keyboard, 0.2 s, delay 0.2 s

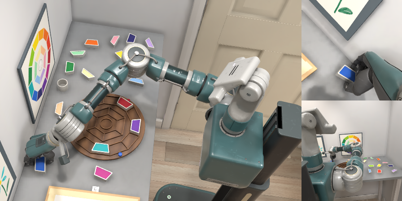R -254 1162 563, -4 100 -1, -99 -5 -16, 28, tips 15 17 124, 15 77 125, 6 44 74, -10 40 66, -22 39 60. Base. Camera 1181, 9 80 59, 99 -11 0

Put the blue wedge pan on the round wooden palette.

> x7 thumb 0 2 0 index 0 -2 0
